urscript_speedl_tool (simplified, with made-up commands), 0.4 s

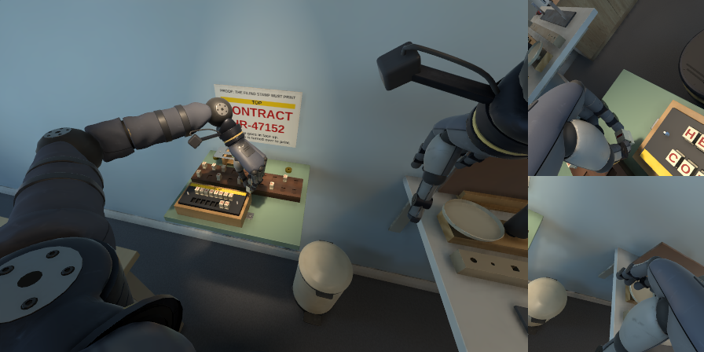R 227 223 217, 0 100 0, 52 0 85, 96, tips 15 -12 123, 21 106 124, 4 106 125, -13 107 122, -28 104 102. L -42 452 437, 1 100 1, -80 0 61, 3, tips 15 -33 124, 16 -58 125, 6 -44 68, -10 -41 60, -21 -40 55. Camera 1352, 0 69 73, 100 0 0

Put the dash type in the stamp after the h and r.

right: speedl(in_tool([0.000, 0.000, 0.000, 0.00, 0.00, 0.00]), a=5)
right: rq_move(0)
right: set_thumb([0.000, 0.000, 0.000])
right: set_index([0.000, 0.000, 0.000])
right: set_middle([0.000, 0.000, 0.000])
right: set_ring([0.000, 0.000, 0.000])
right: set_little([0.000, 0.000, 0.000])
left: speedl(in_tool([0.116, 0.072, -0.002, 0.01, 0.00, 1.63]), a=5)
left: rq_move(255)
left: set_thumb([0.000, 0.000, 0.000])
left: set_index([0.000, 0.000, 0.000])
left: set_middle([0.000, 0.000, 0.000])
left: set_ring([0.000, 0.000, 0.000])
left: set_little([0.000, 0.000, 0.000])
